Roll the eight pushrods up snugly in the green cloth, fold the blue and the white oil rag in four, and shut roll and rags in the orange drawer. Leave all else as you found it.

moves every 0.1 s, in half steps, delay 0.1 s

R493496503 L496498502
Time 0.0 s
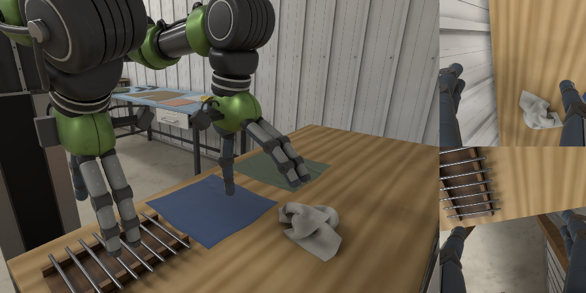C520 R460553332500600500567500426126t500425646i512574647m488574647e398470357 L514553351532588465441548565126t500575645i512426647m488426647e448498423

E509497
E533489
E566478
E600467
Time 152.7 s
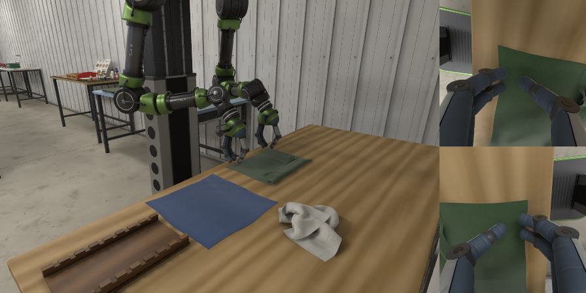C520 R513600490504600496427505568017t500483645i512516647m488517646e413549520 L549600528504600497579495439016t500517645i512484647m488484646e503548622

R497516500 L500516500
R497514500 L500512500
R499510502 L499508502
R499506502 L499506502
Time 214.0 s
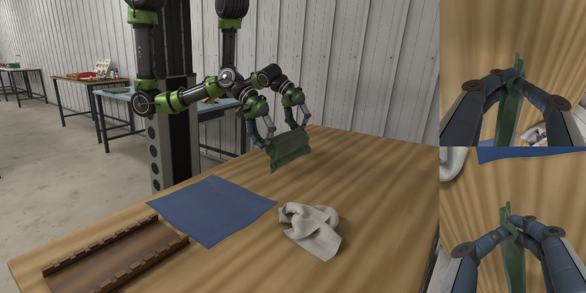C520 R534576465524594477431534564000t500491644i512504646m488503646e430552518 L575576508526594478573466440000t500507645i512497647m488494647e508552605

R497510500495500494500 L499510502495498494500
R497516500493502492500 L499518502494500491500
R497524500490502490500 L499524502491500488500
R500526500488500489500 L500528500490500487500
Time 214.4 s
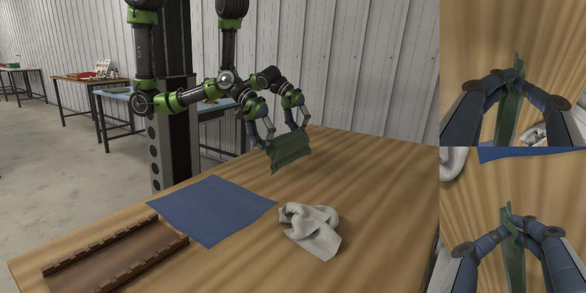C520 R534578465527593475432537564000t500491644i512504646m488503646e428552519 L575578508529593477572463441000t500507645i512497647m488494647e507551606

R502528497488500489500 L501528498490500487500
R504528495490500487500 L504528495490500487500
R508526493491500488500 L508526493491500488500
R510526490492500491500 L510526490492500491500
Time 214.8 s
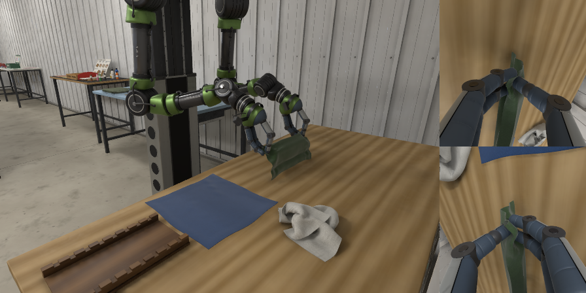C520 R535583464532590469435544561000t500491644i512504646m488503646e424551520 L576583508535589472569455444000t500507645i512497647m488494647e505551610

R511526488492500491500 L511526488492500491500
R511526488492500491500 L513526490492500491500
R512524487492500491500 L514524488492500491500
R514524488492500491500 L514522488493500492500
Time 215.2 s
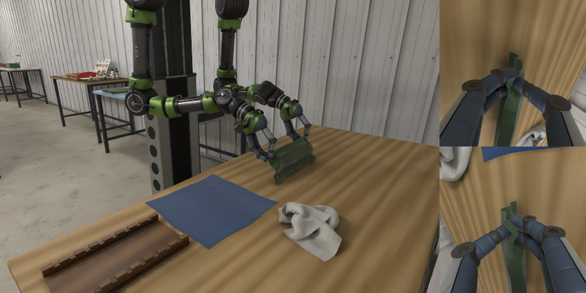C520 R537587462536586465437550559000t500491644i512504646m488503646e424551520 L578587506539586468567449446000t500507645i512497647m488494647e505551610

R515522486493500492500 L514522488493500492500
R515522486493500492500 L515520486493500492500
R516520485493500492500 L516520485493500492500
R516518485493500492500 L518518483494500491500
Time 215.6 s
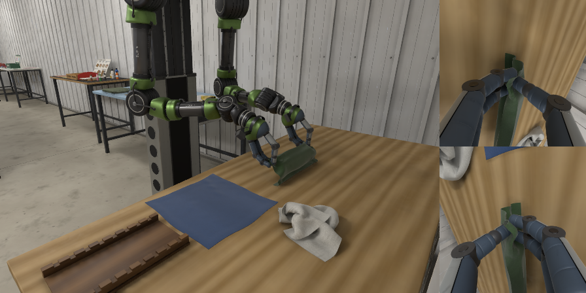C520 R540591460540583462439555557000t500491644i512504646m488503646e425551519 L580591503543583465565445448000t500507645i512497647m488494647e506551609

R518516483493500492500 L518518483494500491500
R516516482495500494500 L518516483493500492500
R517516480495500494500 L518516483495500494500
R518516483495500494500 L518516483495500494500
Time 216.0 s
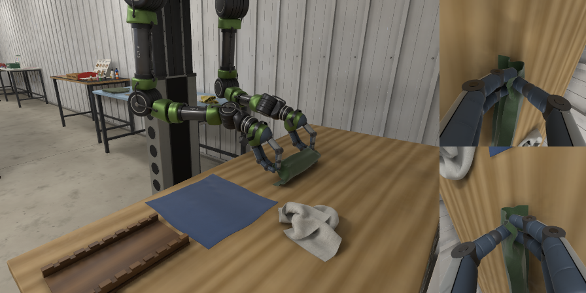C520 R543594457543580459441559555000t500491644i512504646m488503646e428552519 L584594500547580462562440449000t500507645i512497647m488494647e507551606

R518516483495500494500 L518516483495500494500
R518516486 L518516483
R518516483496500495500 L518516483
R516518485 L516518485497500498500
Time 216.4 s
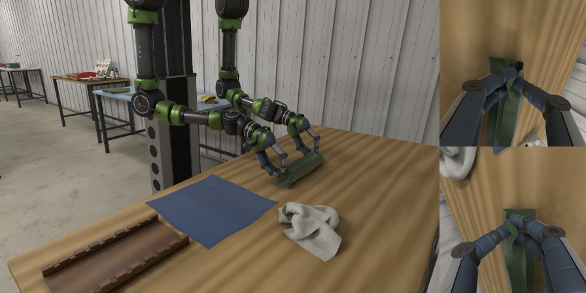C520 R546597454545578457443563553000t500491644i512504646m488503646e431552518 L587597497549578460560437451000t500507645i512497647m488494647e508552603

R514518485 L515516486
R512514487 L514514488
R510510490 L509510492
R506508495 L506508495
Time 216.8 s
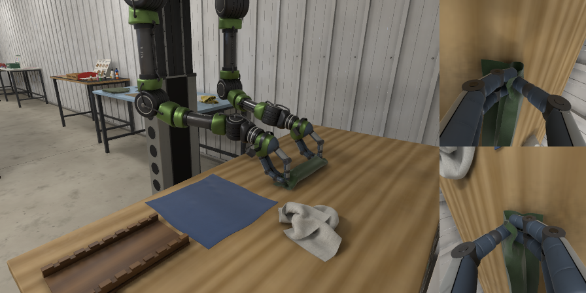C520 R549600451547577456444564553000t500491644i512504646m488503646e434552516 L590600494550577459559436452000t500507645i512497647m488494647e510552600

hold
hold
hold
hold
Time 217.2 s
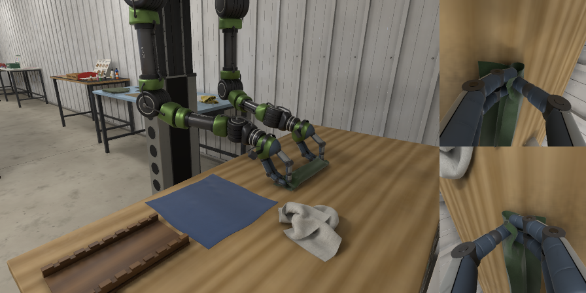C520 R550602450547577456444564553000t500491644i512504646m488503646e436552516 L591602493550577459559436452000t500507645i512497647m488494647e511552599

hold
hold
R497496500502500501500t500520489i500485491m500484491 L499496502502500501500t500479488i500518490m500517491
R497492500502500504500t500505496i500500497m500500497 L499494502503500502500t500495495i500501496m500502496
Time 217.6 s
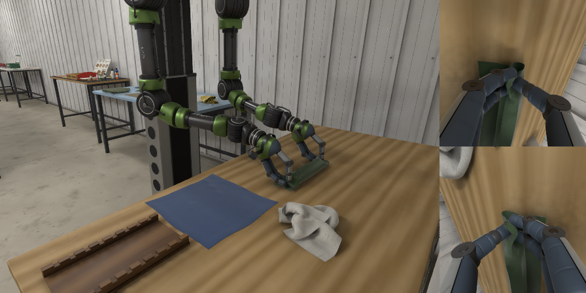C520 R550602450547577456444564553000t500491644i512504646m488503646e436552516 L591602493550577459559436452000t500507645i512497647m488494647e511552598

R497490500504500505500t500487501i500518500m500518500 L499490502504500505500t500515500i500482499m500484500
R499490502505500506500t500480502i500523501m500523501 L499490502505500506500t500522501i500476500m500478500
R499490502506500505500t500477503i500525501m500524501 L499490502505500506500t500525502i500474501m500477501
R499490502506500505500t500487501i500514500m500514500 L499492502505500506500t500513501i500485500m500487500
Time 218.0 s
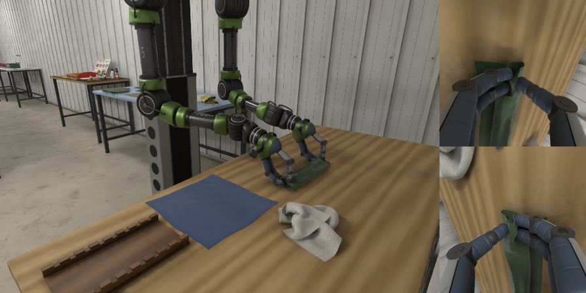C520 R550601450545579458442561554016t500482644i512516646m488516646e436552516 L591601493548578461561438450015t500517644i512486646m488484646e511552598

R499492502506500505500t500496500i500505500m500505500 L499492502505500506500t500504500i500494500m500496500
R499492502505500506500 L499490502505500506500
R499492502505500506500 L499490502505500506500i500501500
R499490502505500506500i500499500 L497490500505500506500i500501500
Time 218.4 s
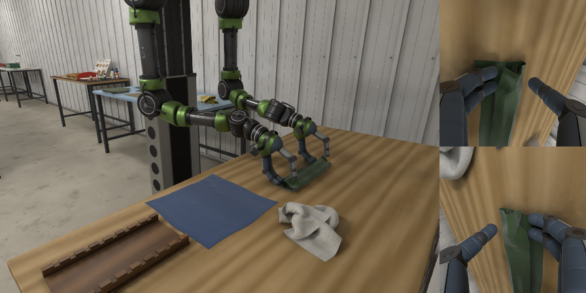C520 R550600450542582460441558556041t500470645i512529646m488529647e437552515 L591600494545581463563442449041t500530645i512471646m488472646e512552597

R497490500505500506500 L497492500505500506500
R499492502505500506500 L497492500505500506500
R499494502
hold
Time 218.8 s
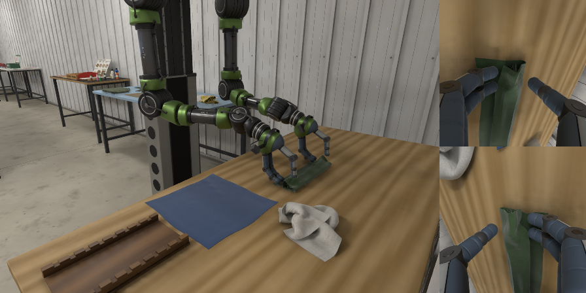C520 R550599450539584463439554558041t500471645i512528647m488528647e438552515 L590599494542584465565446447041t500530645i512472647m488472646e512552596

hold
L499496502
hold
hold
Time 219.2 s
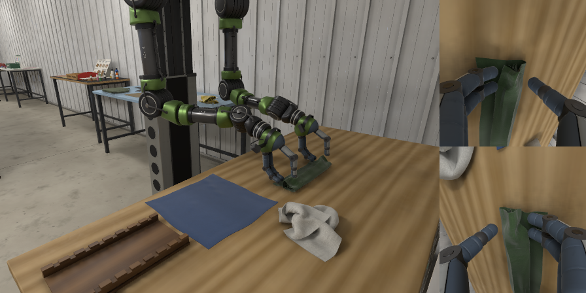C520 R550598450538585464438553558041t500471645i512528647m488528647e438552515 L590598494541585466566447446041t500530645i512472646m488472646e512552596

hold
R497496500502500501500 L499496502502500501500
R497490500505500504500 L499492502504500505500
R497482500508500509500 L499484502507498510500
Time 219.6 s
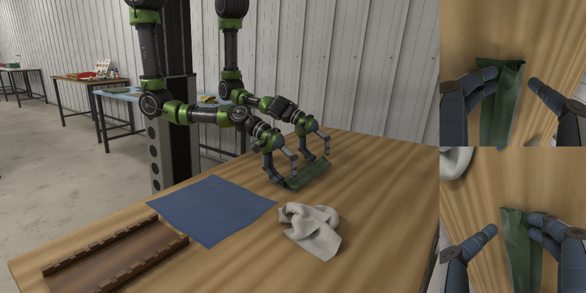C520 R550598450538585464438552558041t500471645i512528647m488528647e438552515 L590598494541585467566447446041t500530645i512472647m488472646e512552596

R499476502513500512500 L499476502512500514500
R499472504517500518500 L496472499516500519500
R502470507520500520500 L492470497519502522500
R510472513524500525500 L490470487521502526500
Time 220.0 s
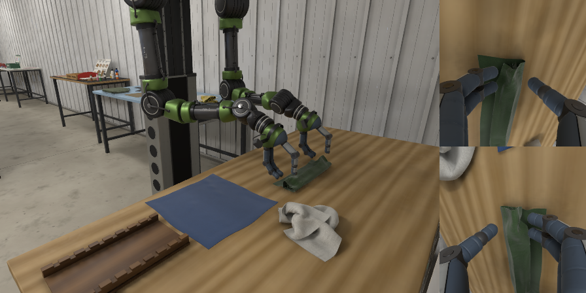C520 R549595451532590470435543562041t500471645i512528647m488528647e441552514 L590595494534590473570456443041t500530645i512472646m488472646e514552594

R521474518527498528500 L483474480524504528500
R534482528527498530500 L476480465526506532500
R543486532529498532500 L471486456528508533500
R547488535529500532500 L469490452528510533500
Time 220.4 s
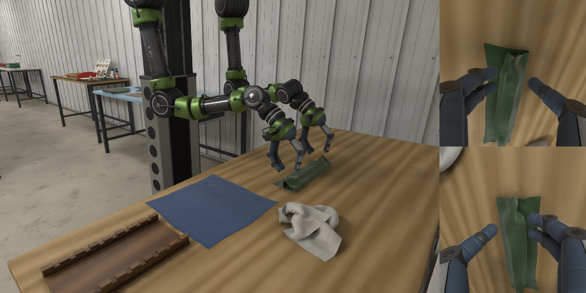C520 R552592453520596482430527566041t500471645i512528647m488528647e450551510 L588591491521596483574473438041t500530645i512472646m488472646e519551585

R543490532527500528500 L471490456526508529500
R532492527520500523500 L475492466520506523500
R522492521515500516500 L481492476515504516500
hold
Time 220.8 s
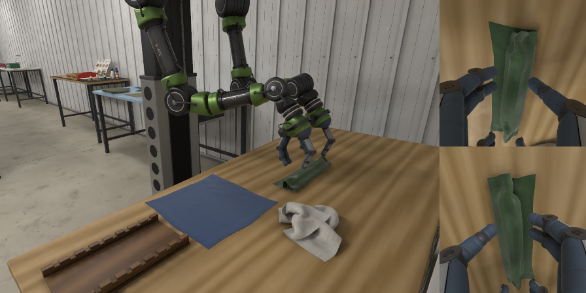C520 R559590459502600497427504568041t500471645i512528647m488528647e464547505 L583590484503600497574496432040t500530645i512472646m488472646e525548573

R504496508
R500498503
hold
hold
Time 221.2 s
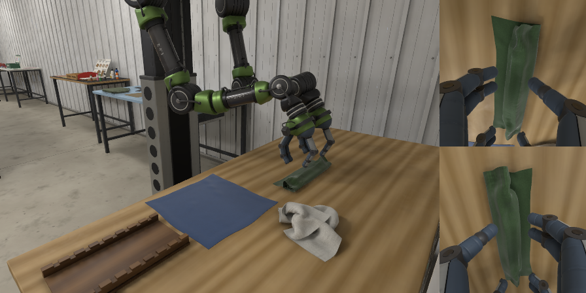C520 R560590460500600500427500568041t500471645i512528647m488528647e468546503 L582590483500600500573500432040t500530645i512472646m488472646e527547569

R498500499t500496500i500504500m500504500 L499500502t500504500i500495500m500495500
R497502500t500487500i500513500m500513500 L497502500t500513500i500487500m500487500
R497504500502500501500t500479500i500521500m500521500 L497504500502500501500t500521500i500479500m500479500
R496506502t500477500i500524500m500524500 L497506500t500523500i500476500m500476500
R499506502503500502500 L499506502502500504500i500483500
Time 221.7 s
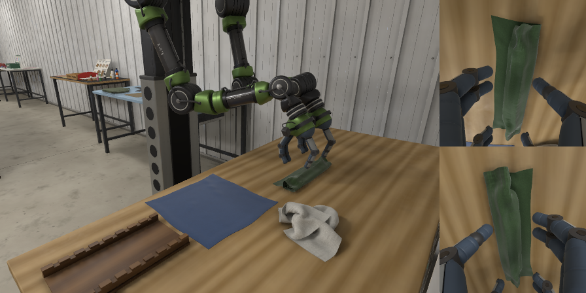C520 R560590460500600500427499568061t500460646i512538647m488538647e468546503 L582590482500600500573500432061t500540646i512462647m488462647e527547569

R499508502t500491500 L498508503t500509500
R499508502503500502500 L498510503503500502500
R498512503 L496512502m500499500
R496518502 L497518500502500501500
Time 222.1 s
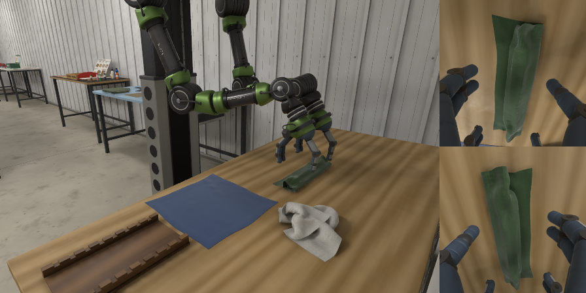C520 R560592460498600502427497568094t500444646i512555647m488555647e468546503 L581592483498600501573502432094t500556646i512445647m488445647e527547569

R496526502 L497524500
R497530500 L499530502
R499532502 L498532503
R498532503 L498532503
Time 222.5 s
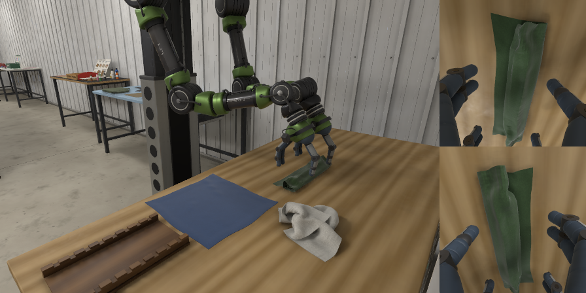C520 R560596460498600503427497568095t500443646i512555647m488555647e468546503 L581596483497600502573503432095t500557646i512445647m488444647e528547569

R496530505 L496530505
R492524507 L494524505
R491516508 L491516508
R487510510 L487510510
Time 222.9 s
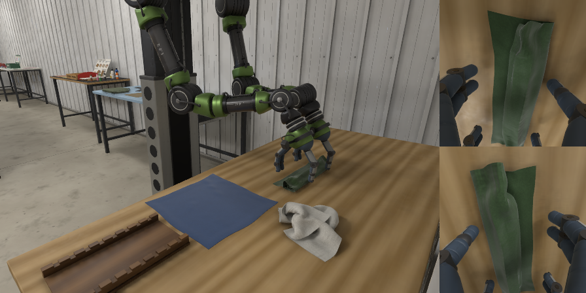C520 R560601460498600503427497568095t500443646i512555647m488555647e468546503 L581601483497600502573503432095t500557646i512445647m488444647e527547569

R487506510 L486506512
R487502510 L486502512
R490500510 L489500512
R490496510 L490496510
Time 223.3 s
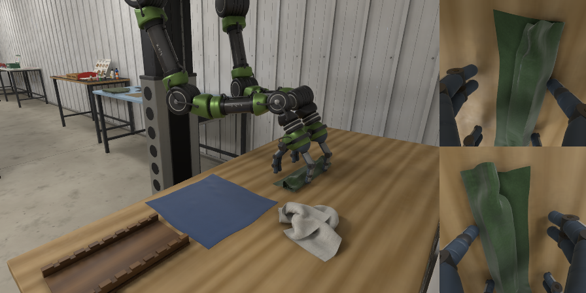C520 R558602462498600503427497568095t500443646i512555647m488555647e466547504 L579602485497600502573503432095t500557646i512445647m488444647e526548571

R490496510 L491496508
R488494509 L491494508
R488494509 L490494510
R490492507 L490492510
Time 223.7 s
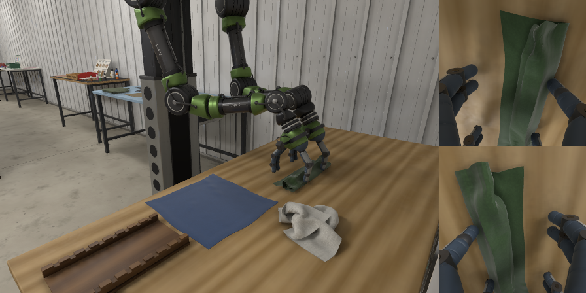C520 R557602463498600502427497568095t500443646i512555647m488555647e464548505 L578602486497600502573503432095t500557646i512445647m488444647e525548573

R491492508 L491492508
R491492508 L491492508
R491492508 L491494508
R491492508 L491492508
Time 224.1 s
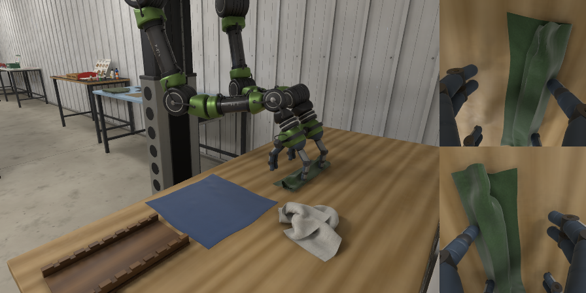C520 R555601464498600502427497568095t500443646i512555647m488555647e463548506 L577601487497600502573503432095t500557646i512445647m488444647e524549574

R491492508 L491492508
R491494508 L491494508
R490496510 L488494509
R490496510 L488494509
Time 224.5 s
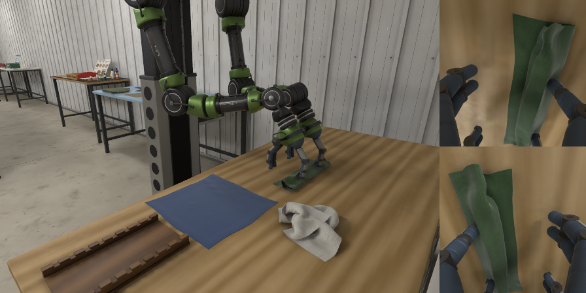C520 R554600465498600502427497568095t500443646i512555647m488555647e461548506 L575600488497600502573503432095t500557646i512445647m488444647e523549575

R490494510 L488494509
R491494508 L490496510
R491496508 L491496508
R491498508 L492498507
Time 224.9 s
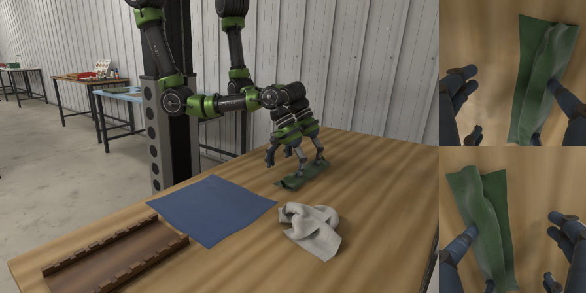C520 R553599467498600502427497568095t500443646i512555647m488555647e460549507 L574599490497600502573503432095t500557646i512445647m488444647e522550577

R492498507 L494498505
L495498504
hold
hold
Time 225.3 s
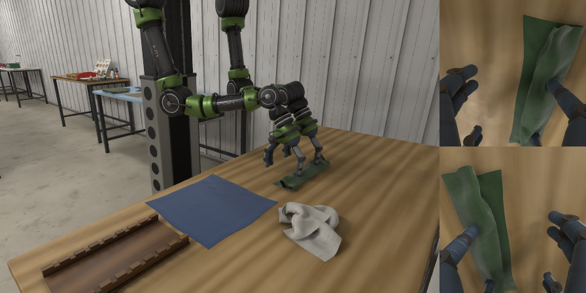C520 R552599468498600502427497568095t500443646i512555647m488555647e459549508 L573599490497600502573503432095t500557646i512445647m488444647e522550578

hold
L498500503
R496500502
R495502504 L496504505
R494504505 L495504504
R494504505 L494504505
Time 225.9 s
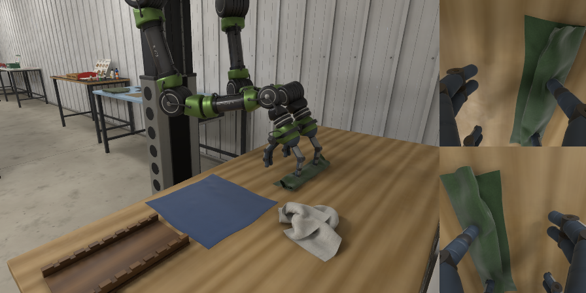C520 R551599468498600503427497568095t500443646i512555647m488555647e459549508 L573599491497600502573503432095t500557646i512445647m488444647e522550578

R492502507 L492502507
R491502508 L491502508
R491502508 L490502510t500499500
R490500510 L490500510
